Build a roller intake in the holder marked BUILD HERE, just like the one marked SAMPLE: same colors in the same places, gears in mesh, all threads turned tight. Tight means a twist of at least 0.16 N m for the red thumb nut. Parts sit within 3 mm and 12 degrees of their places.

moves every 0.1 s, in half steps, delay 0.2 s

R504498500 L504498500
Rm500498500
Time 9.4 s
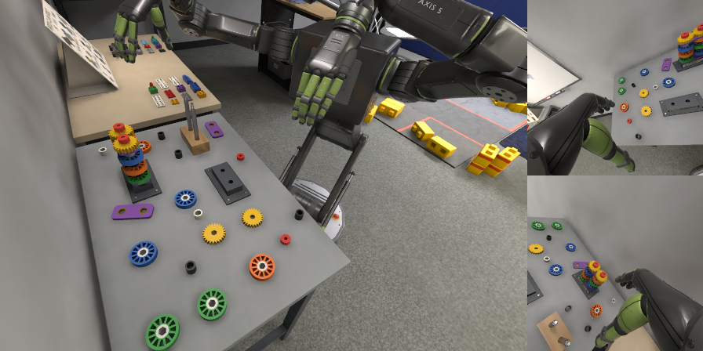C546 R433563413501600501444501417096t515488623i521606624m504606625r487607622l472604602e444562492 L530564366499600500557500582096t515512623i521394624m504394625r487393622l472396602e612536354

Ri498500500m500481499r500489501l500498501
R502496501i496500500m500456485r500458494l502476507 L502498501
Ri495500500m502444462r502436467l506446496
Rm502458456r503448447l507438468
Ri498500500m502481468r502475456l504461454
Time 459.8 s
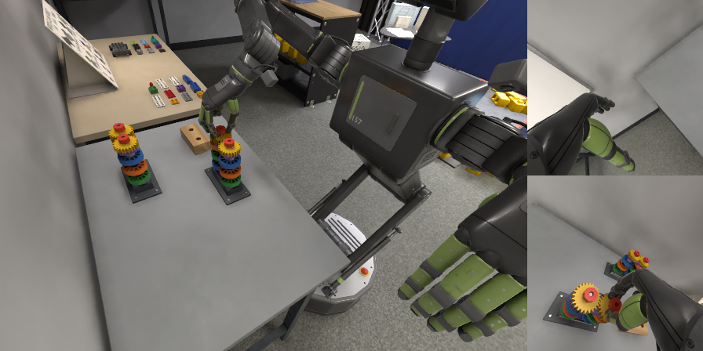C546 R479597382500600500404500473019t515528624i523560625m506565626r490541566l479539559e494539468 L556564278499600500584501554096t515512623i521394624m504394625r487393622l472396602e638558276

R499498502500608500500i499495499m500492497r500500497
R498498503500608500500r500500497l501501498
R500498504500608500500t501511497m499492497l501501498e511490417
R500498504498606499500r500500497l501501498
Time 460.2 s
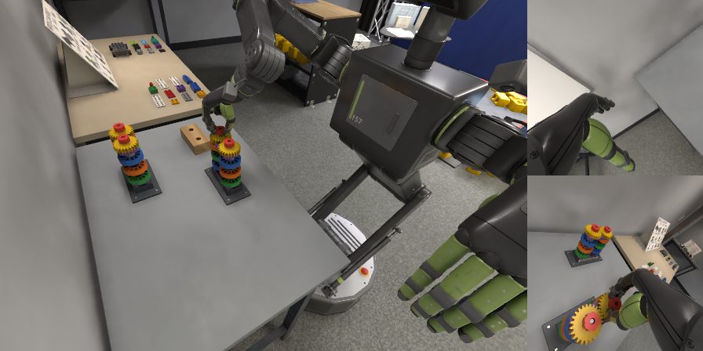C546 R478597382499600500414499552016t515531624i523559625m507565626r490541562l479539556e495531445 L556564278499600500584501554096t515512623i521394624m504394625r487393622l472396602e638558276

R500498504498606499500l500500498e504508444
R499498506500606500500r500501497l500500498
R500498507499606502500
R501498506499604502500r500501498l500501498
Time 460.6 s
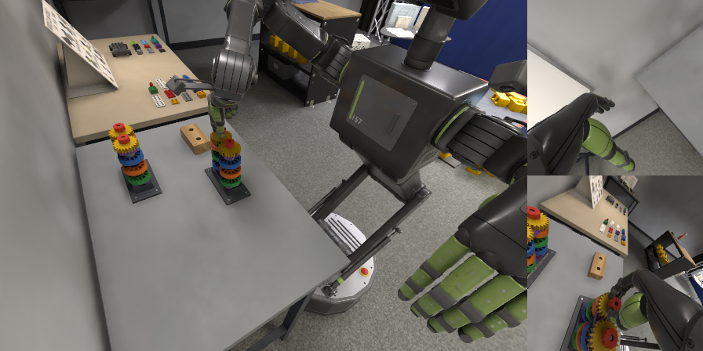C546 R478597382500600501479499598016t515531624i523559625m506565625r490541559l479540554e496531430 L556564278499600500584501554096t515512623i521394624m504394625r487393622l472396602e638558276

R501498506498574499500
R500498504498532499500
Rr500501499l500501499
hold
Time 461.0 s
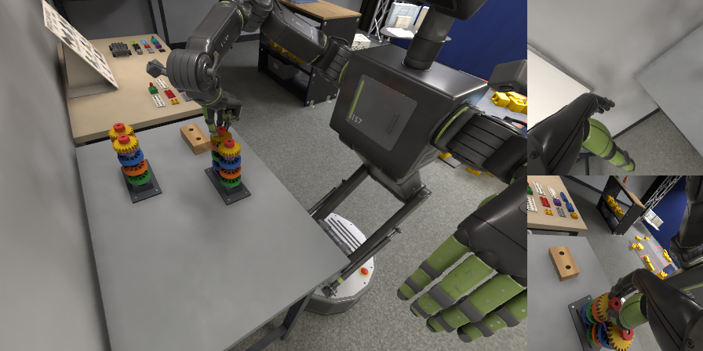C546 R478597383500600501541500591016t515531624i523559625m506565625r490541557l478541552e494535427 L555564278499600500584501554096t515512623i521394624m504394625r487393622l472396602e638558276

R503498502500498500500t501510497m500493497
R502498501500496500500t500505499i500498499m500497499
R501498503500492500500t500499500i500501500m500501500r500499501l500499501
R501498503500468500500t500497500i500503500m500503500e507490497
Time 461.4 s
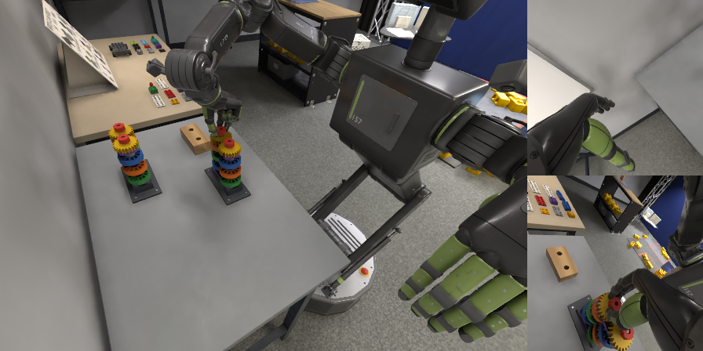C546 R478597383500600501541500591016t515531624i523559625m506565625r490542556l478542551e494536427 L556564278499600500584501554096t515512623i521394624m504394625r487393622l472396602e639558276

R502498501500436500500t500496500i500505500m500505500
R503498499500412500500
R500498500500398500500m500501500e509478524
R500496500500394500500
